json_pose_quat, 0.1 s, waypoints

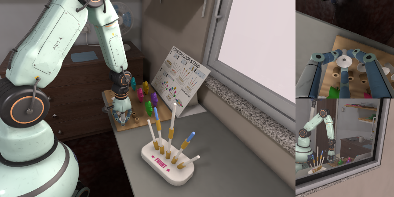R 341 -18 35, 0 1 -100, 65 76 0, 12, tips 0 -15 146, 12 7 146, -12 7 146. Base. Camera -148 -546 652, 66 51 -56, 62 -78 3
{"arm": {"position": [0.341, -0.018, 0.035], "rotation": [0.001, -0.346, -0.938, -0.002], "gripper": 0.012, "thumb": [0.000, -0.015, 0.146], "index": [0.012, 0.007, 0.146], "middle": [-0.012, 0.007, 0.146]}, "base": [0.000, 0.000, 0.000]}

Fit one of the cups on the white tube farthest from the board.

{"arm": {"gripper": 0.000, "thumb": [0.000, -0.009, 0.144], "index": [0.004, 0.002, 0.142], "middle": [-0.004, 0.003, 0.142]}, "base": [0.000, 0.000, 0.001]}
